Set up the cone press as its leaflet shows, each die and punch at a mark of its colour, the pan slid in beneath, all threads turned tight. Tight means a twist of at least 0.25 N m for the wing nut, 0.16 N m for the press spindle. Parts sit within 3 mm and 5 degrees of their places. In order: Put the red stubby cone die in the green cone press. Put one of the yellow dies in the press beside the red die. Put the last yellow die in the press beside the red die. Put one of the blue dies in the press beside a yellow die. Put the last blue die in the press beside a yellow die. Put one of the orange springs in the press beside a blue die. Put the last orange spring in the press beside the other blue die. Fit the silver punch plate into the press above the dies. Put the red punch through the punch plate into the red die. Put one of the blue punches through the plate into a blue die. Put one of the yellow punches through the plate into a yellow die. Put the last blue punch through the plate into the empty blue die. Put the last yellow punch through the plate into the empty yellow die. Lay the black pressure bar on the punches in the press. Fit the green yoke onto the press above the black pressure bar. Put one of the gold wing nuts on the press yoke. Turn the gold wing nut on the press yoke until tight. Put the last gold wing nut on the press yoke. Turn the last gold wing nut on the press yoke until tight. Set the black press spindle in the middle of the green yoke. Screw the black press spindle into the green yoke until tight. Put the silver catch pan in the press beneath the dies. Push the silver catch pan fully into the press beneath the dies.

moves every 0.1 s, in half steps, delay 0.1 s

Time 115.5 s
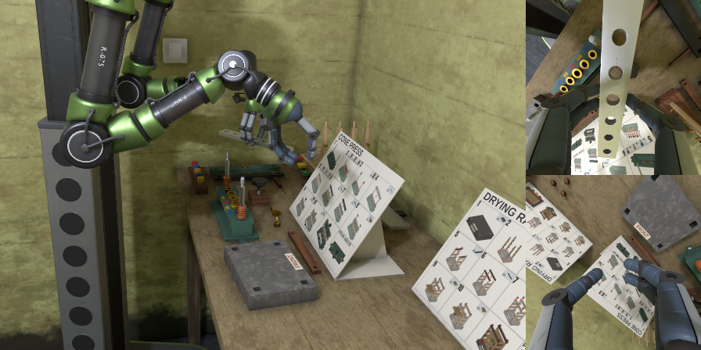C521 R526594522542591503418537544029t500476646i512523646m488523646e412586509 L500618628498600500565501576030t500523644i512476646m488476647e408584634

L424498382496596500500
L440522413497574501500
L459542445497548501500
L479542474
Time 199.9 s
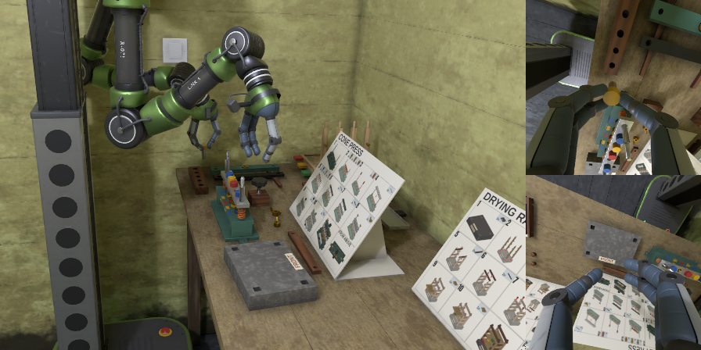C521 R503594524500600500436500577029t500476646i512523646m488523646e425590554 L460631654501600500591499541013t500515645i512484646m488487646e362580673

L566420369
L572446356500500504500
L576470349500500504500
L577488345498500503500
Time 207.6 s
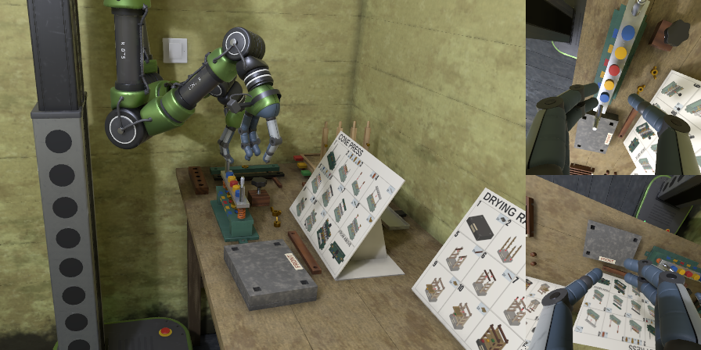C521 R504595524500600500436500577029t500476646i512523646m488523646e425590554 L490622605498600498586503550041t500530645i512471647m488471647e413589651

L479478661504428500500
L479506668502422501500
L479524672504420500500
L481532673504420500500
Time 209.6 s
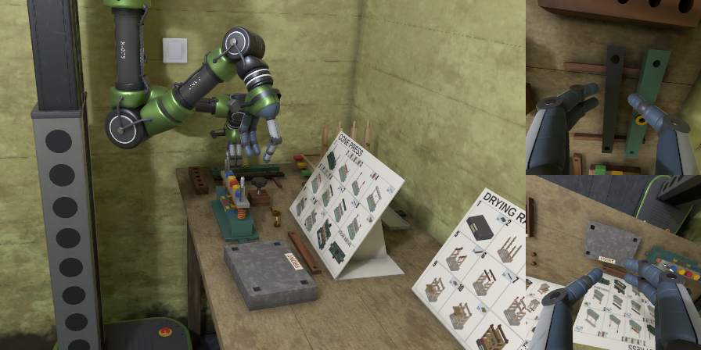C521 R504595524500600500436500577029t500476646i512523646m488523646e425590554 L481661687499600499474500596041t500530645i512471647m488471647e402590660

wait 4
L519506508
L540512512501498498500
L560518518
L569522519
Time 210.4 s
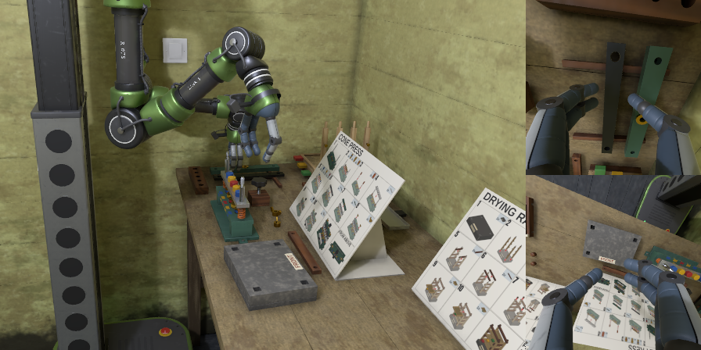C521 R504594524500600500436500577029t500476646i512523646m488523646e425590554 L485662688500600500473500596041t500530645i512471647m488471647e407590661

L567528517
L558532516
L538538511
L520540506
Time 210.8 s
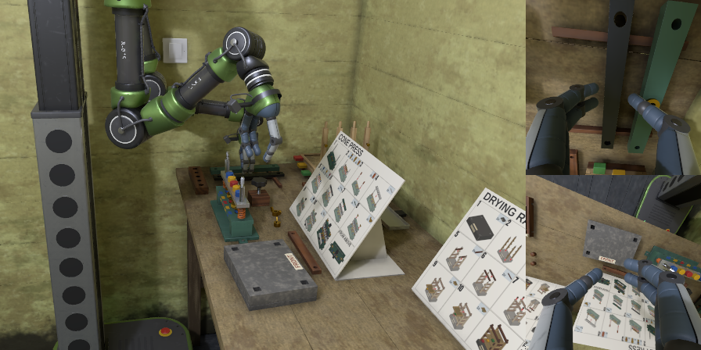C521 R504595524500600500436500577029t500476646i512523646m488523646e425590554 L494666690500600500473500596041t500530645i512471647m488471647e416589662

L508532503
hold
hold
hold
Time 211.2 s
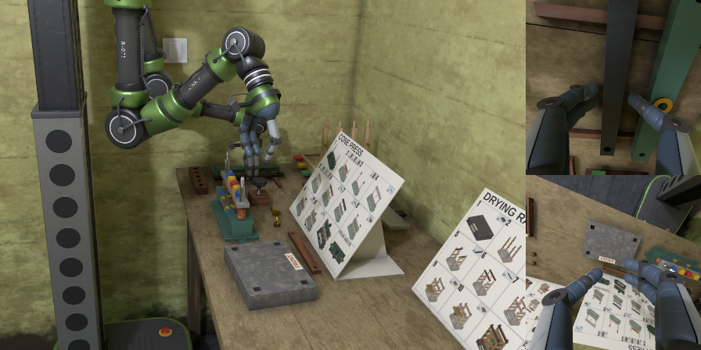C521 R504595524500600500436500577029t500476646i512523646m488523646e425590554 L497671691500600500473500596041t500530645i512471647m488471647e421589663

hold
hold
Lt500492500i500508500m500508500
Lt500488500i500512500m500512500
Lt500488500i500512500m500512500
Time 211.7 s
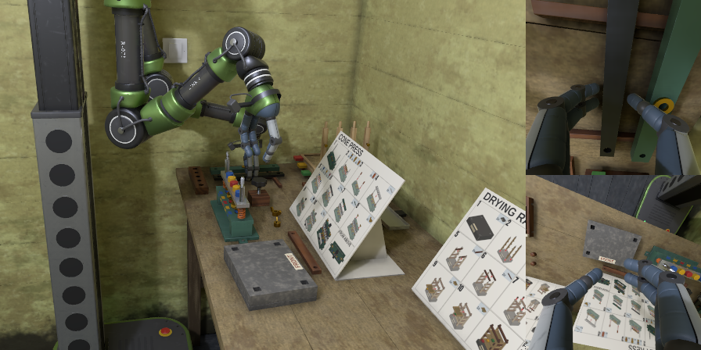C521 R504595524500600500436500577029t500476646i512523646m488523646e425590554 L497672691500600500473500596034t500526645i512475647m488475647e421588663

Lt500498500i500502500m500502500
Lt500494497i500505497m500506497
Lt500485493i500511495m500512495
Lt500480491i500516494m500516494
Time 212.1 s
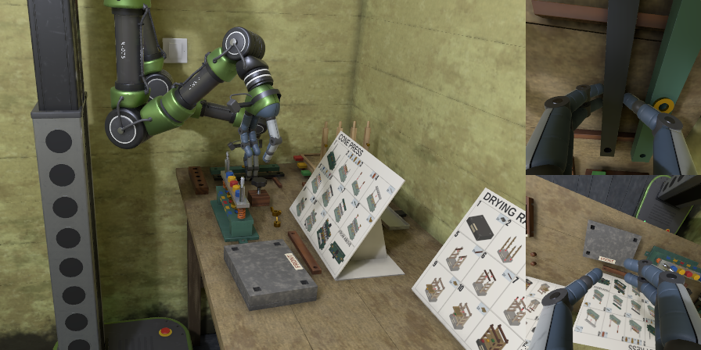C521 R504595524500600500436500577029t500476646i512523646m488523646e425590554 L497672691500600500473500596024t500521645i512480646m488480647e421588663

hold
Lt500481492i500516494m500516494
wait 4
L498496499
hold
hold
L498464499
L499430497
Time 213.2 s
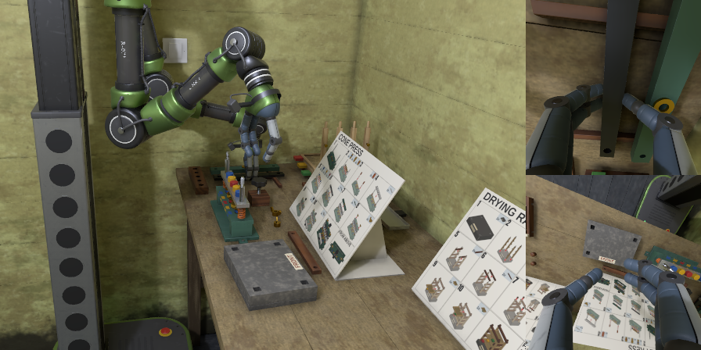C521 R504595524500600500436500577029t500476646i512523646m488523646e425590554 L497672691500600500473500596022t500519644i512480646m488480646e421589663

L499386487500506500500
L495356471500514500500
L490352439500532500500
L487362406500550500500
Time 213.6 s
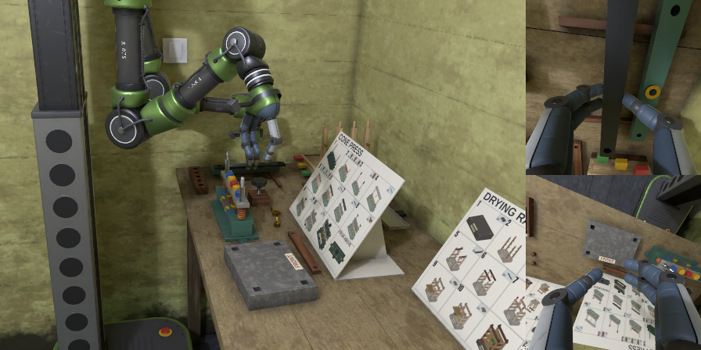C521 R504595524500600500436500577029t500476646i512523646m488523646e425590554 L497658690500600500475500597022t500519644i512480646m488480646e417589662

L482384377499566502500
L480402358499576502500
L479412348499582502500
L480418344499586502500
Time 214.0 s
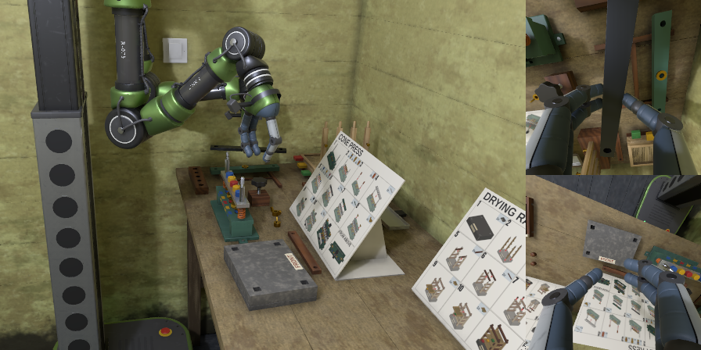C521 R504595524500600500436500577029t500476646i512523646m488523646e425590554 L495639673500600500505500600022t500519644i512480646m488480646e408590660

L478420343497586501500
L479422341497586501500
L479422341497586501500
L479422341496586502500
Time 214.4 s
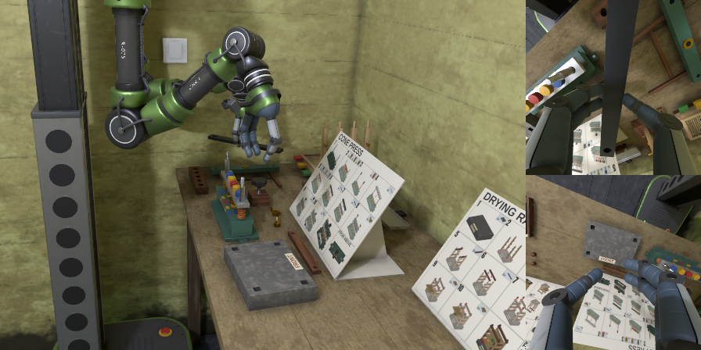C521 R504595524500600500436500577029t500476646i512523646m488523646e425590554 L492627649499600500549500587022t500519644i512480646m488480646e404590660

L479422341496586502500
L481430342496586502500
L481464349497582501500
L481506364497574501500
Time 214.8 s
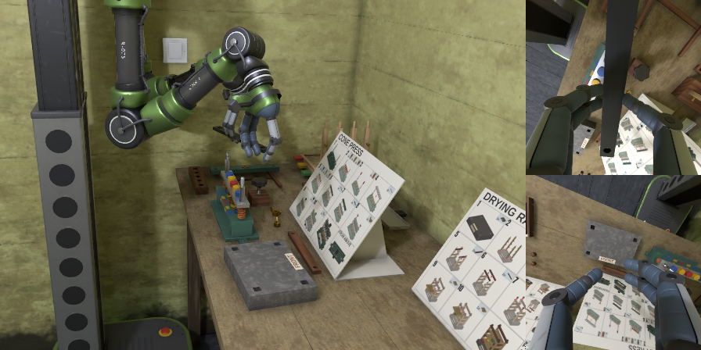C521 R504595524500600500436500577029t500476646i512523646m488523646e425590554 L489616625498600500582501557022t500519644i512480646m488480646e407590657

L486544400497554501500
L490564441497532501500
L496554473
hold
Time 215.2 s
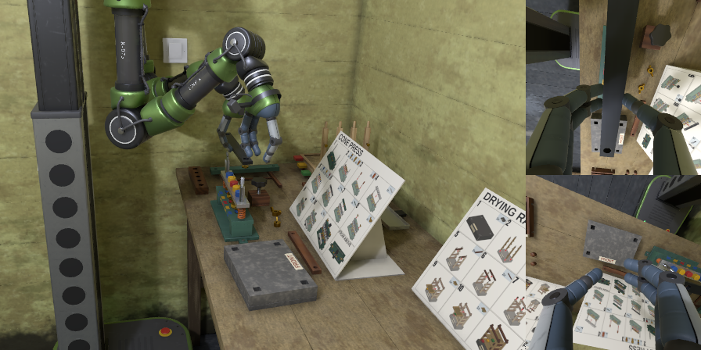C521 R504595524500600500436500577029t500476646i512523646m488523646e425590554 L487619607498600500596502527022t500519644i512480646m488480646e409590655

hold
hold
L497498501
hold
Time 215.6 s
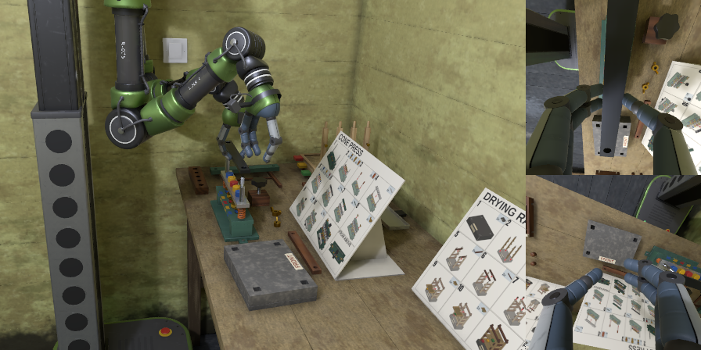C521 R504595524500600500436500577029t500476646i512523646m488523646e425590554 L487624606498600500597502525022t500519644i512480646m488480646e408590656

hold
hold
hold
hold
L496496502
hold
Lt500482493m500517494
L497496501
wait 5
L499498502
L499502502
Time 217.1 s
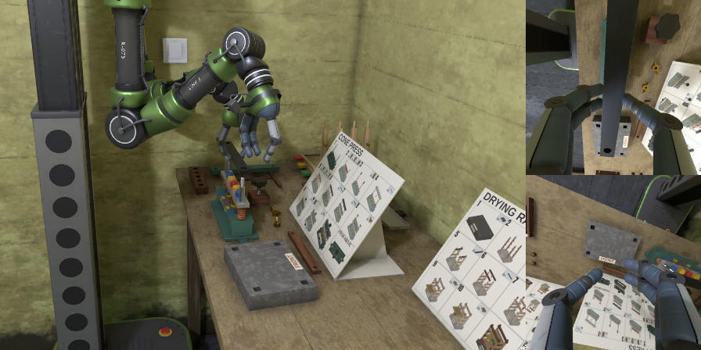C521 R504595524500600500436500577029t500476646i512523646m488523646e425590554 L487624606498600499597502525022t500519644i512480646m488480646e408590656

L496506502500502500500
L496510502
L496510502
L496510502
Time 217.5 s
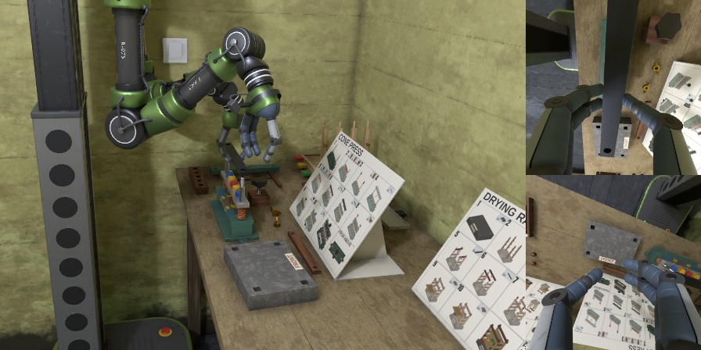C521 R504595524500600500436500577029t500476646i512523646m488523646e425590554 L487626606498600500597502524022t500519644i512480646m488480646e407590657

L496510502
L496510502
L499510502
L499510502
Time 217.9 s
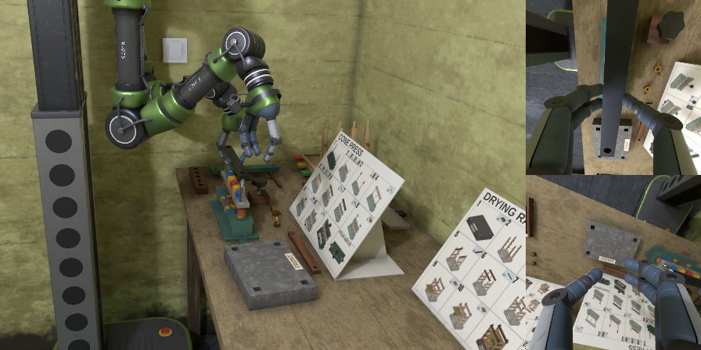C521 R504595524500600500436500577029t500476646i512523646m488523646e425590554 L487628606498600500597503524022t500519644i512480646m488480646e407590657

L499510502
L497510501
L497510501
L497510501
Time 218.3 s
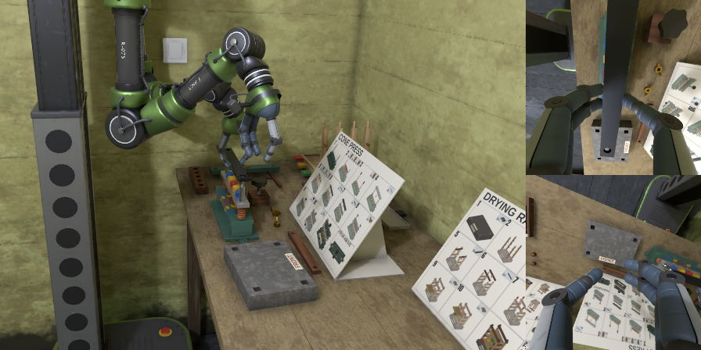C521 R504595524500600500436500577029t500476646i512523646m488523646e425590554 L487630607498600500597502524022t500519644i512480646m488480646e406590657

L497510501
L497510501
L497510501
L497510501
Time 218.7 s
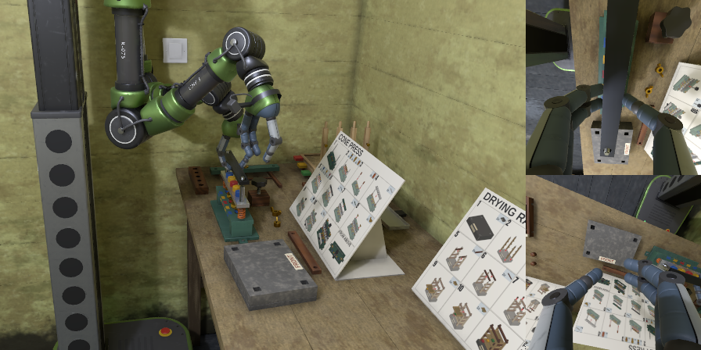C521 R504595524500600500436500577029t500476646i512523646m488523646e425590554 L487632606498600500597502524022t500519644i512480646m488480646e406590657

L497508501
hold
hold
hold
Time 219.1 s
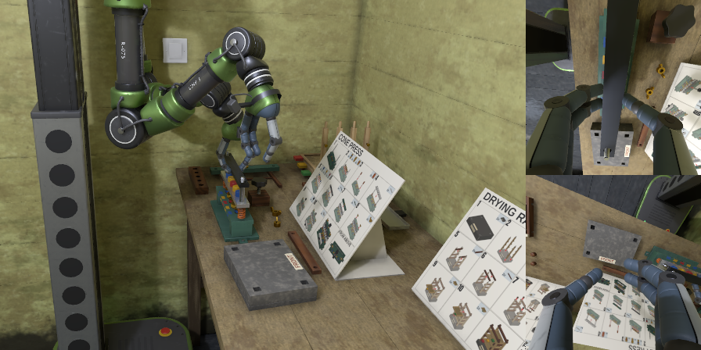C521 R504595524500600500436500577029t500476646i512523646m488523646e425590554 L487634606498600500597502524022t500519644i512480646m488480646e406590658

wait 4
L496496502499502497500
L496500502
L494502501
L496502500499500497500
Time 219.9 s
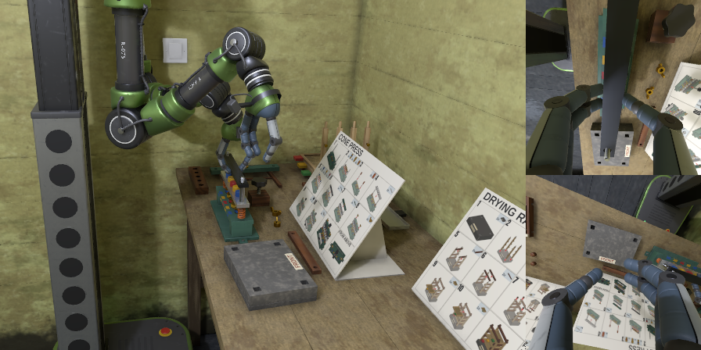C521 R504595524500600500436500577029t500476646i512523646m488523646e425590554 L487634607498600499597502524022t500519644i512480646m488480646e405590658

L497502501
L497502501
L497502501
hold
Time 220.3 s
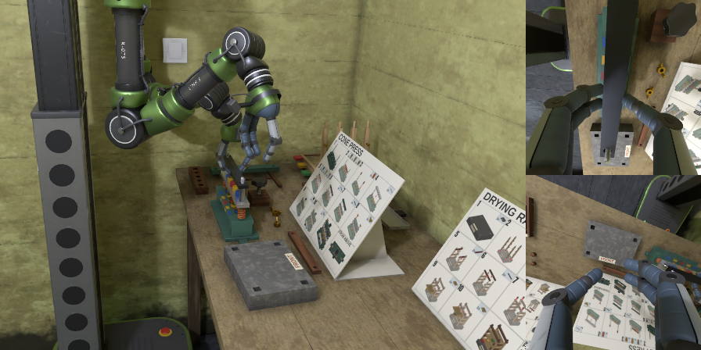C521 R504595524500600500436500577029t500476646i512523646m488523646e425590554 L487635606499600499597501524022t500519644i512480646m488480646e405590659

hold
hold
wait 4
L499506502
L497518501
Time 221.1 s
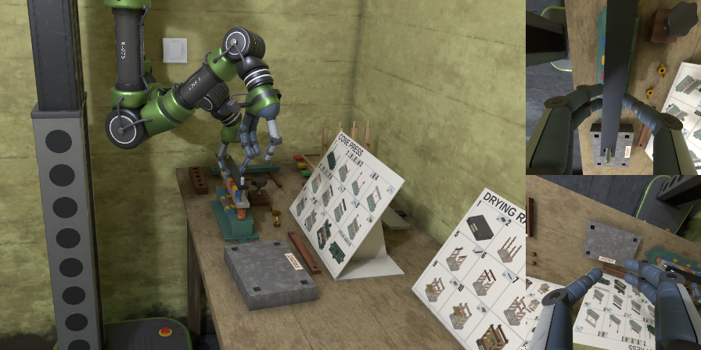C521 R504595524500600500436500577029t500476646i512523646m488523646e425590554 L487636606499600499597501524022t500519644i512480646m488480646e405590659

L497532501
L497538501
L497530501
hold
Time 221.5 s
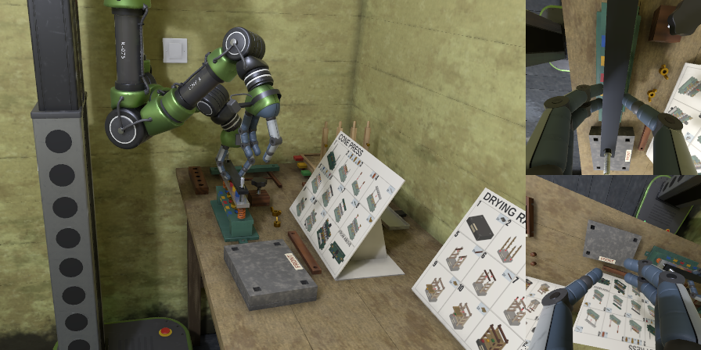C521 R504595524500600500436500577029t500476646i512523646m488523646e425590554 L487640606499600499597501524022t500519644i512480646m488480646e404590659

hold
hold
hold
L497500501t500487495i500512496m500513495
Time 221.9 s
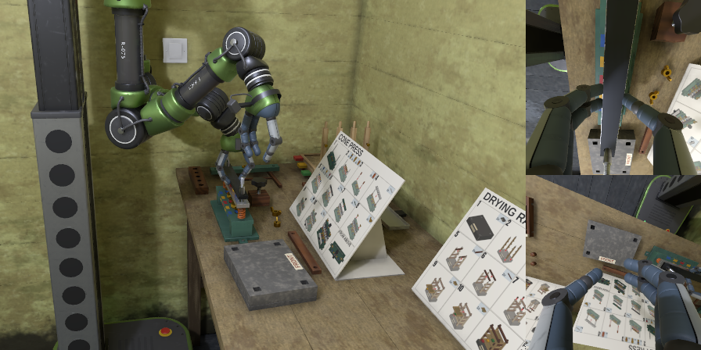C521 R504595524500600500436500577029t500476646i512523646m488523646e425590554 L487643606499600499597501524022t500519644i512480646m488480646e404590659

Lt500496499i500504499m500505499
L499498502t500501500i500499500m500499500
Lt500502500i500498500m500498500
L499498502t500503500i500497500m500497500
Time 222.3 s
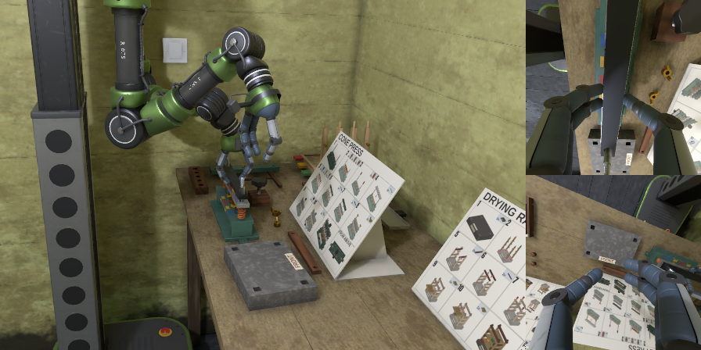C521 R504595524500600500436500577029t500476646i512523646m488523646e425590554 L487643606499600499597501524025t500521645i512479646m488479647e404590659

Lt500504500i500496500m500496500
Lt500509500i500491500m500491500
Lt500508501
Lt500507501
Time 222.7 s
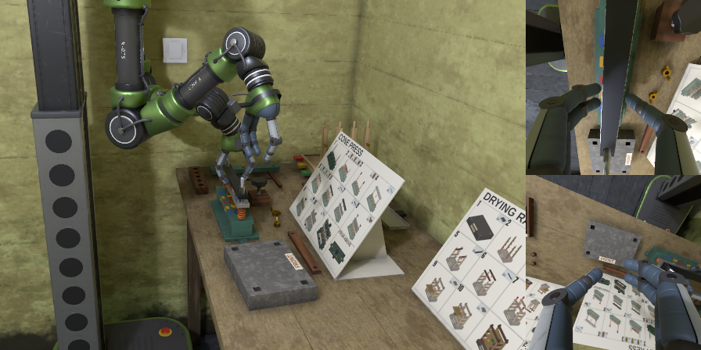C521 R504595524500600500436500577029t500476646i512523646m488523646e425590554 L487643606499600499597501524037t500527645i512473646m488473647e404590659

hold
L497494501
L497468501
L497434505500498500500
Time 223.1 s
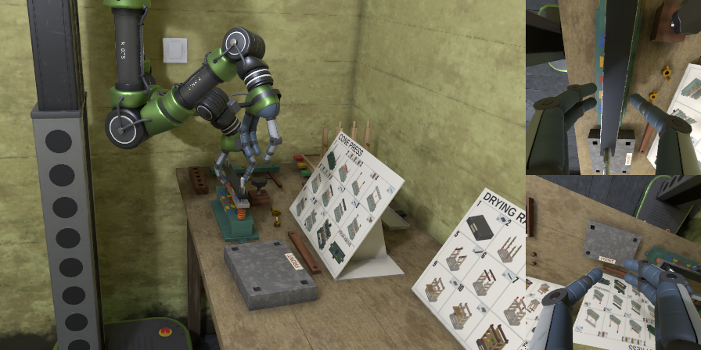C521 R504595524500600500436500577029t500476646i512523646m488523646e425590554 L487642606499600499597501524046t500532646i512469646m488469647e404590659

L495396523500488500500
L493376551500476500500
L488390595500456500500
L483418632502438501500
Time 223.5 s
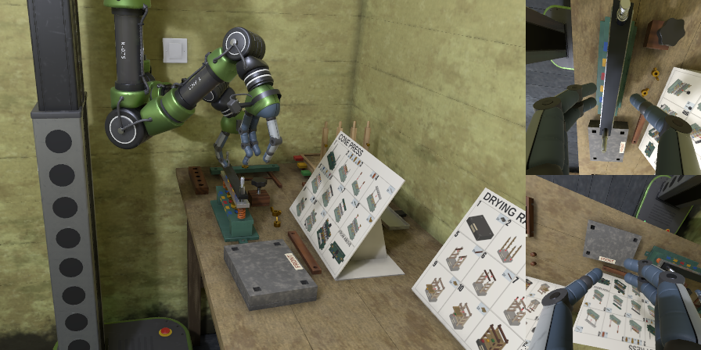C521 R504595524500600500436500577029t500476646i512523646m488523646e425590554 L487627611500600499595501531046t500532646i512469646m488469647e404590659

L479450661502424501500
L479470675502416501500
L478482681502412501500
L477486683502412501500
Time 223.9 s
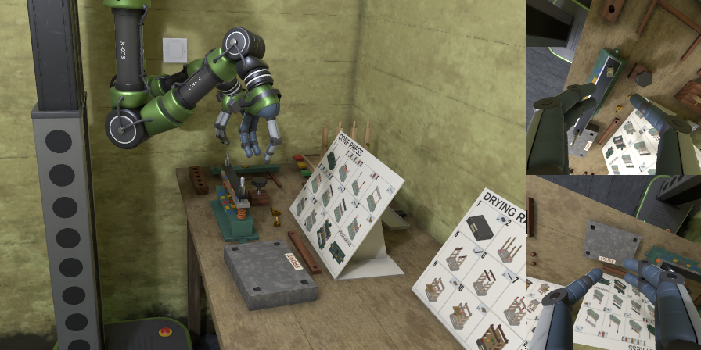C521 R504595524500600500436500577029t500476646i512523646m488523646e425590554 L484619634500600498576501564046t500532646i512469646m488469647e399590662

L477488683504412500500
L478492681504412500500
L478504681504412500500
L479520679503412499500
